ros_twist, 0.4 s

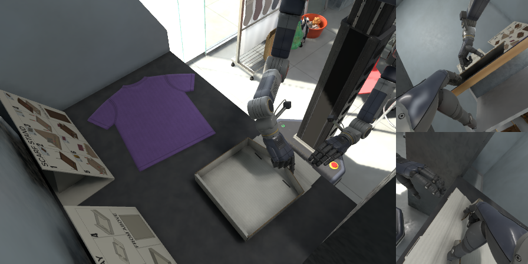R 432 108 791, -4 0 -100, 6 100 0, 72, tips 15 -13 123, 16 105 124, 6 43 74, -10 40 66, -21 39 60. L 297 180 730, 82 -4 -57, -57 3 -82, 96, tips 15 12 123, 21 -106 124, 4 -106 125, -12 -107 122, -28 -104 103. Base. Camera 970 356 1738, -34 -47 -82, -77 64 -4

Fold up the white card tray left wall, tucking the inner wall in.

right_twist: {linear: {x: 0.069, y: -0.005, z: -0.015}, angular: {x: 0.01, y: 0.18, z: 0.01}}
right_gripper: {position: 0.071}
right_thumb: {thumb_x: 0.000, thumb_y: 0.000, thumb_z: 0.000}
right_index: {index_x: 0.000, index_y: 0.000, index_z: 0.000}
right_middle: {middle_x: 0.000, middle_y: 0.000, middle_z: 0.000}
right_ring: {ring_x: 0.000, ring_y: 0.000, ring_z: 0.000}
right_little: {little_x: 0.000, little_y: 0.000, little_z: 0.000}
left_twist: {linear: {x: 0.000, y: 0.000, z: 0.000}, angular: {x: 0.00, y: 0.00, z: 0.00}}
left_gripper: {position: 0.096}
left_thumb: {thumb_x: 0.000, thumb_y: 0.000, thumb_z: 0.000}
left_index: {index_x: 0.000, index_y: 0.000, index_z: 0.000}
left_middle: {middle_x: 0.000, middle_y: 0.000, middle_z: 0.000}
left_ring: {ring_x: 0.000, ring_y: 0.000, ring_z: 0.000}
left_little: {little_x: 0.000, little_y: 0.000, little_z: 0.000}
cmd_vel: {linear: {x: 0.000, y: 0.000}, angular: {z: 0.000}}
